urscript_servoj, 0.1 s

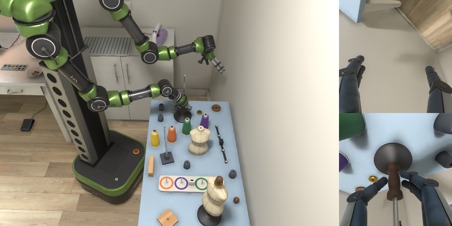R joints -43 15 79 -13 -51 -126, 494 200 853, -3 40 -91, -100 -4 2, 27, tips 0 -26 146, 12 18 147, -12 20 147. L joints 32 20 84 -34 -97 -58, 545 576 917, 41 24 -88, -83 51 -24, 126, tips 0 75 145, 12 -74 147, -12 -74 147. Torso joints 683. Base. Camera 911 -794 1977, -31 60 -74, 89 45 0
servoj([-0.7525, 0.2617, 1.3811, -0.2302, -0.8897, -2.1998]) # right
rq_move(199) # right
set_thumb([0.000, -0.026, 0.146]) # right
set_index([0.012, 0.018, 0.147]) # right
set_middle([-0.012, 0.020, 0.147]) # right
servoj([0.5517, 0.3519, 1.4654, -0.5848, -1.6976, -1.0109]) # left
rq_move(0) # left
set_thumb([0.000, 0.075, 0.145]) # left
set_index([0.012, -0.074, 0.147]) # left
set_middle([-0.012, -0.074, 0.147]) # left
set_torso([0.683])
set_base([0.000, 0.000, 0.0000])

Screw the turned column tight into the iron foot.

servoj([-0.6911, 0.2870, 1.3436, 0.0636, -0.8328, -2.6096]) # right
rq_move(209) # right
set_thumb([0.000, -0.023, 0.145]) # right
set_index([0.012, 0.016, 0.146]) # right
set_middle([-0.012, 0.018, 0.146]) # right
servoj([0.5518, 0.3512, 1.4670, -0.5850, -1.6980, -1.0111]) # left
set_base([0.000, 0.000, -0.0002])
